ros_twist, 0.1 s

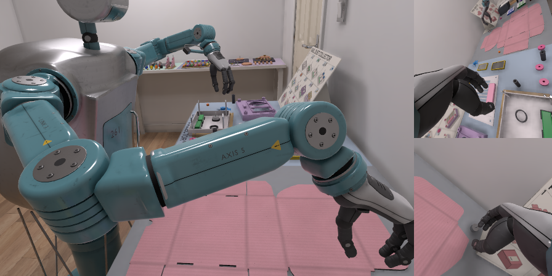R 691 -378 91, -1 1 -100, 100 -10 -1, 33, tips 16 23 123, 23 70 125, 6 73 124. L 430 331 167, 0 -1 -100, -71 71 -1, 36, tips 15 -21 124, 24 -73 125, 6 -72 125. Base. Camera 513 -720 418, -13 91 -39, 99 11 -6

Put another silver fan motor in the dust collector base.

right_twist: {linear: {x: 0.136, y: -0.017, z: -0.067}, angular: {x: 0.01, y: 0.02, z: -0.34}}
right_gripper: {position: 0.042}
right_thumb: {thumb_x: 0.000, thumb_y: 0.000, thumb_z: 0.000}
right_index: {index_x: 0.000, index_y: 0.000, index_z: 0.000}
right_middle: {middle_x: 0.000, middle_y: 0.000, middle_z: 0.000}
left_twist: {linear: {x: 0.004, y: -0.004, z: 0.003}, angular: {x: 0.00, y: 0.00, z: 0.00}}
left_gripper: {position: 0.036}
left_thumb: {thumb_x: 0.000, thumb_y: 0.000, thumb_z: 0.000}
left_index: {index_x: 0.000, index_y: 0.000, index_z: 0.000}
left_middle: {middle_x: 0.000, middle_y: 0.000, middle_z: 0.000}
cmd_vel: {linear: {x: 0.000, y: 0.000}, angular: {z: 0.00}}
